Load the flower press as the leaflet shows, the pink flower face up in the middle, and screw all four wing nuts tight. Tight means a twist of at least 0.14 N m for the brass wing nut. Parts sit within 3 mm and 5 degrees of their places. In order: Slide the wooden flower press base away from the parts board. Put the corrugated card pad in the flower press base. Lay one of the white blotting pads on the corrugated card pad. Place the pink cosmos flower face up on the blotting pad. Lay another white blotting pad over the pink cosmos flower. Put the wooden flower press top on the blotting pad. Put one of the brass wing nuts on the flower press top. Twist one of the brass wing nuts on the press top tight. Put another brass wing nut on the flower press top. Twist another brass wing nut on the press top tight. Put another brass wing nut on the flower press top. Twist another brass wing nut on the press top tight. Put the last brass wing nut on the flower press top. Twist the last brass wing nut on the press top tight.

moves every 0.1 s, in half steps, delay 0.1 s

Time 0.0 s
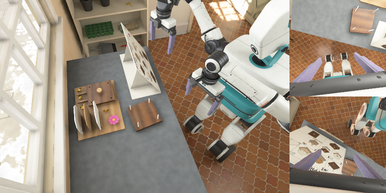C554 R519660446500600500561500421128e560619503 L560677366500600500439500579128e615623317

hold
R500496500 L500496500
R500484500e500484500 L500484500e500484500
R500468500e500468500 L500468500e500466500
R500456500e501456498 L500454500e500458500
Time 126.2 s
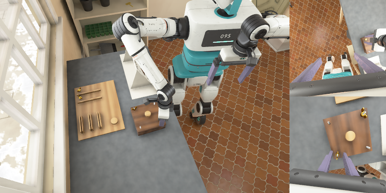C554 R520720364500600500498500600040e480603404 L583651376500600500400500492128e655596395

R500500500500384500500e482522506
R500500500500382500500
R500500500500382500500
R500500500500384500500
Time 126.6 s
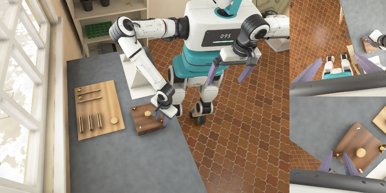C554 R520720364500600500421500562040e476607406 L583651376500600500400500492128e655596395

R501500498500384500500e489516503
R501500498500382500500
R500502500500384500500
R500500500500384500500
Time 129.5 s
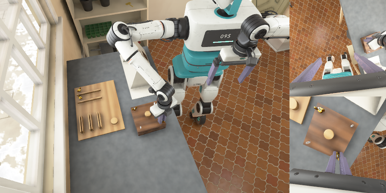C554 R520720364500600500583500556013e472613407 L583651376500600500400500492128e655596396

R501502498500606500500
R499502498500616500500
R499502498500618500500
R496502499500618500500e504490499
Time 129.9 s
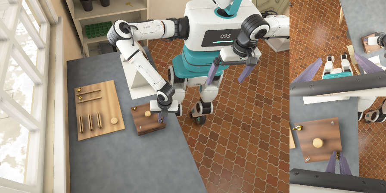C554 R520720364500600500600500491013e474611406 L583651376500600500400500492128e655596396

R496502499500618500500
R496502499500618500500
R496502501499618502500e509490496
R496502501501618502500
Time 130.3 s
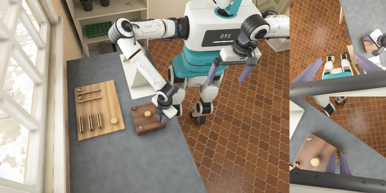C554 R521720364501600500556499417013e476608406 L583651376500600500400500492128e655596395

R495502503502618501500
R495502503500618500500
R495502503502618501500
R495502505502618501500
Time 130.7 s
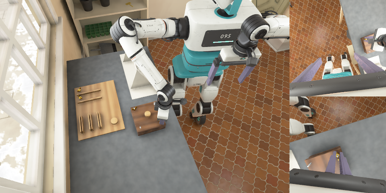C554 R520720363500600499471499404013e478605405 L583651376500600500400500492128e655596395

R497502505502618501500
R497502505502618501500e502498499
R498502506502618501500e498502499
R498502506502618501500e496504501
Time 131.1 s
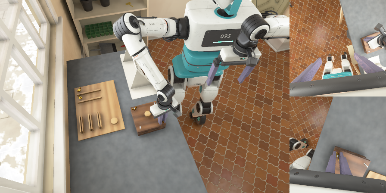C554 R520720363500600499408500462013e481602404 L583651376500600500400500492128e655596395

R498502506502620501500e498502499
R500502506502620499500
R500502506501618498500e500500500
R502502507500618500500e500502500
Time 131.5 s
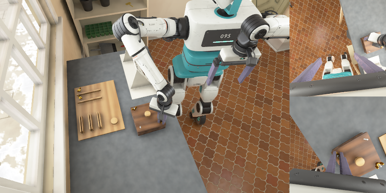C554 R520720363500600499412500548013e481602404 L583651376500600500400500492128e655596395

R503502505502618499500e496506501
R503502505501618498500e498504499
R503502503501618498500
R503502503501618498500
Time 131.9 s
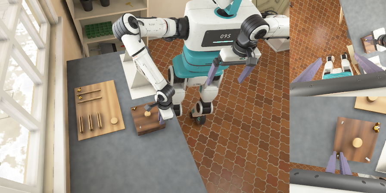C554 R519720364499600499482500598013e481602404 L583651376500600500400500492128e655596395

R504502501501590498500
R504502501501544498500
hold
hold
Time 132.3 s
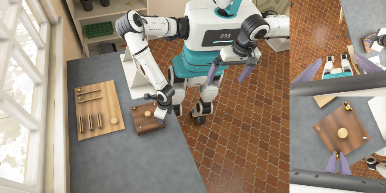C554 R519720364499600500543500590013e484599403 L583651376500600500400500492128e655596395

R504502501501500498527
hold
hold
hold
R502502501500500500500
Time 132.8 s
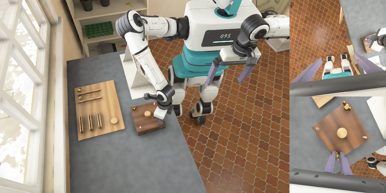C554 R520720364500600500544500590027e484599403 L583651376500600500400500492128e655596395

hold
R499500502500492500500
R499500502500450500500
R500500500500406500500
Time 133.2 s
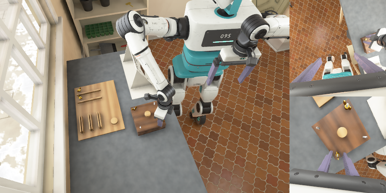C554 R520720364500600500542500591040e484599403 L583651376500600500400500492128e655596395

R500500500500388500500e473526509
R499498498500384500500
R498500499500382500500
R500500500500384500500
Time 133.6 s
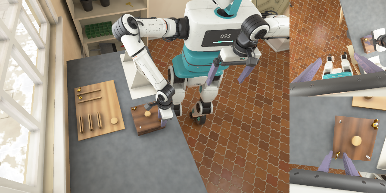C554 R520720364500600500466500594040e479604404 L583651376500600500400500492128e655596395

R502500501500384500500
R500500500500382500500
R500502500500382500500
R500500500500384500500e486518505
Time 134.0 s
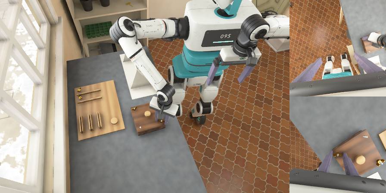C554 R520720364500600500405500532040e477607405 L583651376500600500400500492128e655596396

R500500500500384500500
R500500500500384500500
R500500500500384500500
R500500500500384500500
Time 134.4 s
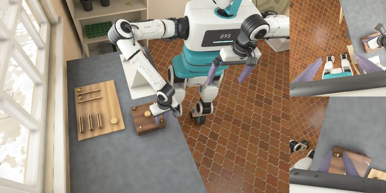C554 R520720364500600500415500448040e474610406 L583651376500600500400500492128e655596396

R500500500500382500500e491514504
R500500500500382500500
R500500500500384500500
R500500500502384501500
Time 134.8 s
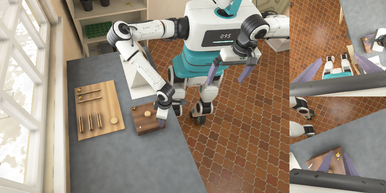C554 R520720364500600499487499401040e473612407 L583651376500600500400500492128e655596395

R500500500502382501500e503498497
R500500500500382500500
R500500500500384500500
R500500500500384500500
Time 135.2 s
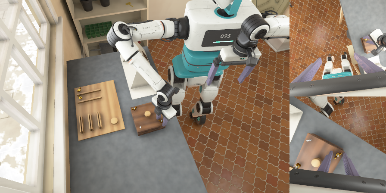C554 R520720364500600500569500427040e473613407 L583651376500600500400500492128e655596395

R500500500500384500500
R500500500500384500500
R500500500500382500500
R500500500500390500500
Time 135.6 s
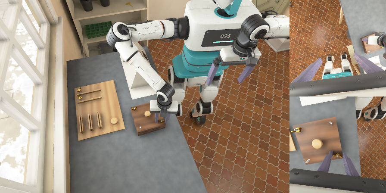C554 R520720364500600500600500507040e472614407 L583651376500600500400500492128e655596395

R500500500500432500500
R500500500499476502460
hold
R500500500500502500500
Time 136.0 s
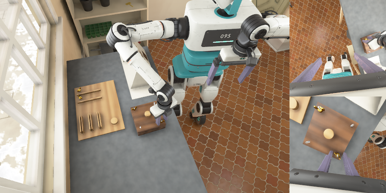C554 R520720364500600500583500556040e472614407 L583651376500600500400500492128e655596395

hold
hold
hold
hold
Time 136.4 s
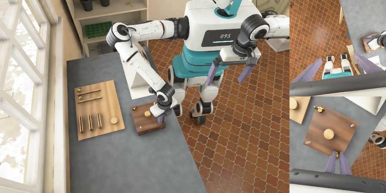C554 R520720364500600500583500556013e472614407 L583651376500600500400500492128e655596395

hold
R500500500500508500500
R500500500500548500500
R500502500500590500500
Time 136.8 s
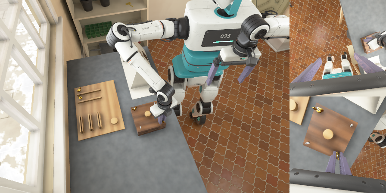C554 R520720364500600500587500550013e472614407 L583651376500600500400500492128e655596395

R500502500500608500500e517478492
R500502500500612500500
R498502499500614500500
R498502499500614500500
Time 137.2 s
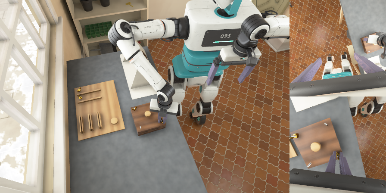C554 R520720364500600500596500471013e474610406 L583651376500600500400500492128e655596395

R498502499500614500500
R498502499500614500500
R498502499500614500500
R496502501500614500500e502496501
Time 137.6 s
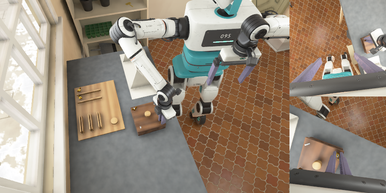C554 R520720364500600500541500409013e477607405 L583651376500600500400500492128e655596395

R496502501500614500500
R496502501500614500500e507494498
R496502501499614502500
R497502503502614501500
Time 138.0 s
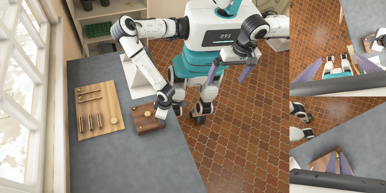C554 R520720364500600500457500410013e478605405 L583651376500600500400500492128e655596395

R497502503502612501500
R497502503502612501500e512490495
R497502503500614500500e496506501
R497502503500614500500e496506501
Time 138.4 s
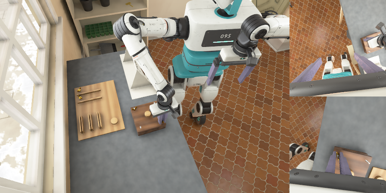C554 R520720363500600500404500473013e481602404 L583651376500600500400500492128e655596395

R499502504502614501500e505498497
R499502504502614501500e498504499
R499502504502614501500
R499502504502614499500e496504501
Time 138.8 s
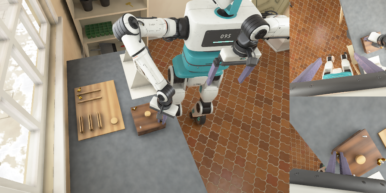C554 R520720363500600499417500556013e481603404 L583651376500600500400500492128e655596395

R501502504500614500500e496504501
R501502502500606500500
R501502502501566498500
hold
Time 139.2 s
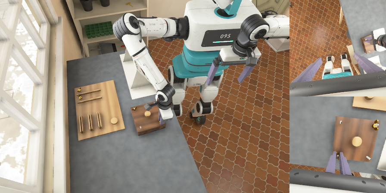C554 R520720364500600499481501598013e481602404 L583651376500600500400500492128e655596395

hold
hold
R501502502500500500527
hold
hold
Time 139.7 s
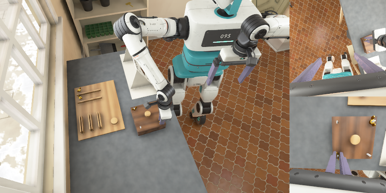C554 R520720364499600499486501599013e482601403 L583651376500600500400500492128e655596395

hold
hold
hold
R501500498500476500500
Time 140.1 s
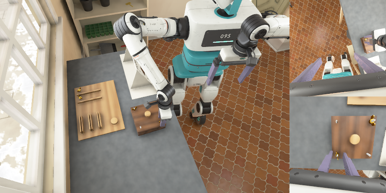C554 R520720364500600499485500599040e482601403 L583651376500600500400500492128e655596395

R501498498500434500500
R500498500502406501500
R500500500502398501500
R500502500500396500500
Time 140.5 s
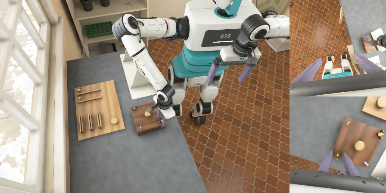C554 R520720364500600500446500584040e480603404 L583651376500600500400500492128e655596395

R500500500500396500500
R500500500500398500500
R500500500500398500500e481520508
R500500500501396498500
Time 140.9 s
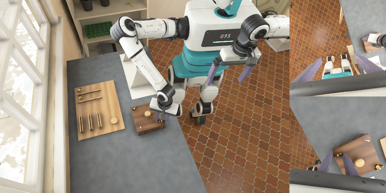C554 R520720364499600500402500522040e478606405 L583651376500600500400500492128e655596395

R498500499500396500500
R500500500500396500500
R501500502500396500500
R500500500500398500500
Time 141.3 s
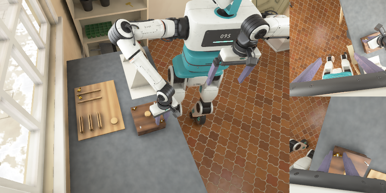C554 R520720364500600500416500446040e475610406 L583651376500600500400500492128e655596395

R500500500500398500500
R501500498500396500500e493512502
R500500500500396500500
R500500500502420501500
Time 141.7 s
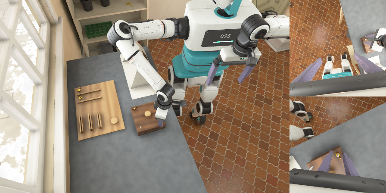C554 R520720364500600500478500402040e473612406 L583651376500600500400500492128e655596395

R500500500500462500500
R500500500500490500460
hold
hold
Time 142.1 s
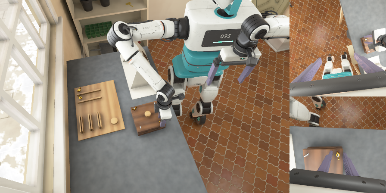C554 R520720364500600500515500401040e473612407 L583651376500600500400500492128e655596396

hold
hold
hold
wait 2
R500502500500544500500
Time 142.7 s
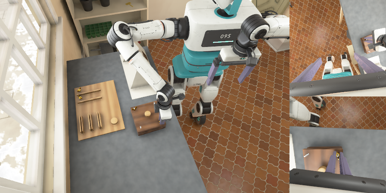C554 R520720364500600500515500401013e473612406 L583651376500600500400500492128e655596396

R500502500500588500500e502496499
R500502500500602500500
R500502500500604500500
R500502500500604500500
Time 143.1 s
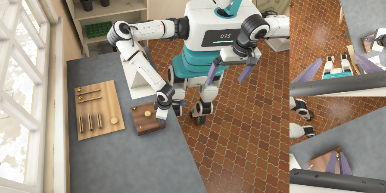C554 R520720364500600500464500407013e474611406 L583651376500600500400500492128e655596396

R500502500500604500500e505494497
R500502500500604500500
R498502499500600500500
R498502499500578500500
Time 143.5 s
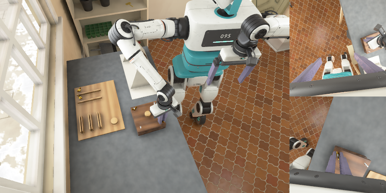C554 R520720364500600500408500460013e475609406 L583651376500600500400500492128e655596395

R498502499500554500500
R498502499499530502500
hold
R498502499500504500500
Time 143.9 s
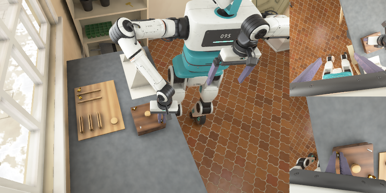C554 R520720364500600500400500501013e476607405 L583651376500600500400500492128e655596395

hold
R498502499500502500523
hold
hold
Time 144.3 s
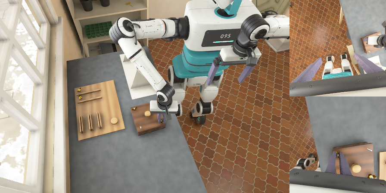C554 R520720364500600500400500502013e476607405 L583651376500600500400500492128e655596395

hold
hold
hold
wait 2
R498464501500502500500
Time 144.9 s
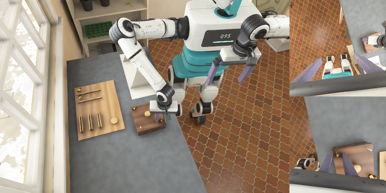C554 R520721364500600500400500503036e476608405 L583651376500600500400500492128e655596395

R486432505500508500500e477484541
R456438517500526500500e456494567
R424462530500546500500e446512581
R406480533502556501500e439532591
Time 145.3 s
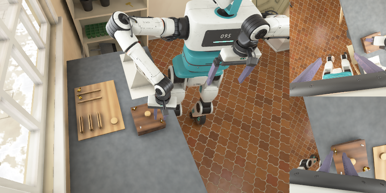C554 R515710366500600499401500512036e471606414 L584651376500600500400500492128e655596395

R402488536502558501500e442550594
R410494534501554502500e451564586
R426498530501546502500e470544567
R435500526501540502500e491498549
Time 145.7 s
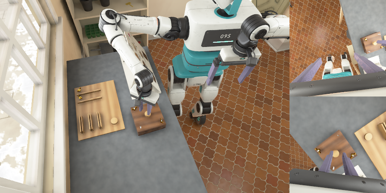C554 R496707373501600499414501551036e458617435 L583651376500600500400500492128e655596395

R433498526501540502500e506460541
R412500535501550502500
R392504542501562502500
R383506544502570501500
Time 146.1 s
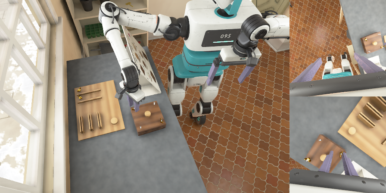C554 R480707379500600499435501576036e458611446 L583651376500600500400500492128e655596395

R383508544502570501500
R383510544499570502500
R383510544499570502500
R383512544502570501500
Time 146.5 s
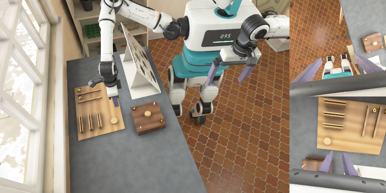C554 R455708388501600499483501599036e461603453 L583651376500600500400500492128e655596395

R383516544502568501500
R386522542501568502500
R386524542501568502500
R387528543499568502500
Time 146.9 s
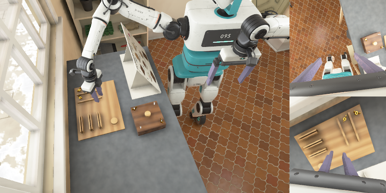C554 R429712398501600500536500593036e460605454 L583651376500600500400500492128e655596395

R387530543499568502500
R390532540501564502500
R397532537501560502500
R429522527501542502500
